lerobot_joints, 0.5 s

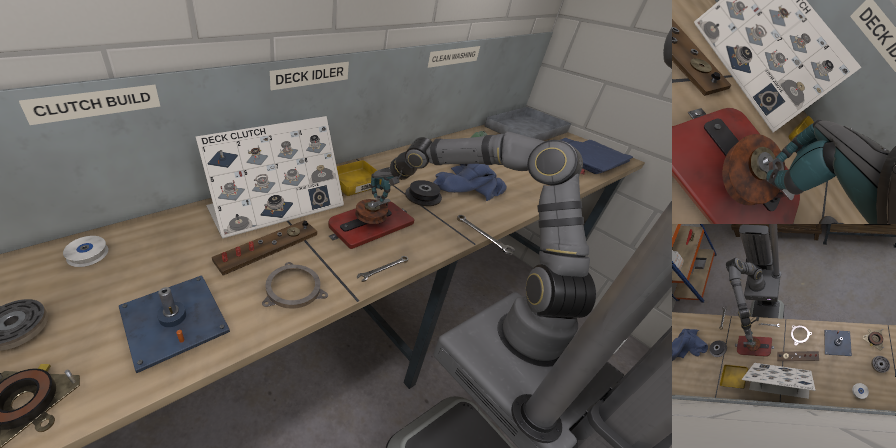R joints 35 32 49 91 -40 33 22, 596 48 115, 0 0 -100, 99 13 0, 6, tips 13 26 104, 13 52 105, 5 38 54. Torso joints 518. Base. Camera -125 702 735, 65 -45 -61, -54 -84 5
{"j1.pos": 34.6, "j2.pos": 32.4, "j3.pos": 49.4, "j4.pos": 91.2, "j5.pos": -39.8, "j6.pos": 32.7, "j7.pos": 21.9, "grip.pos": 7, "thumb_x.pos": 13.0, "thumb_y.pos": 26.3, "thumb_z.pos": 104.4, "index_x.pos": 13.0, "index_y.pos": 52.1, "index_z.pos": 105.0, "middle_x.pos": 5.3, "middle_y.pos": 37.6, "middle_z.pos": 54.4, "t1.pos": 518.2, "forward.pos": 0.0, "left.pos": 0.0, "turn_left.pos": 0.0}

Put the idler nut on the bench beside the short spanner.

{"j1.pos": 57.9, "j2.pos": 10.8, "j3.pos": 61.2, "j4.pos": 118.2, "j5.pos": -22.5, "j6.pos": 20.7, "j7.pos": 16.0, "grip.pos": 0, "thumb_x.pos": 13.8, "thumb_y.pos": 33.3, "thumb_z.pos": 102.8, "index_x.pos": 13.9, "index_y.pos": 45.9, "index_z.pos": 103.2, "middle_x.pos": 5.3, "middle_y.pos": 37.6, "middle_z.pos": 54.3, "t1.pos": 518.1, "forward.pos": 0.0, "left.pos": -0.1, "turn_left.pos": 0.0}
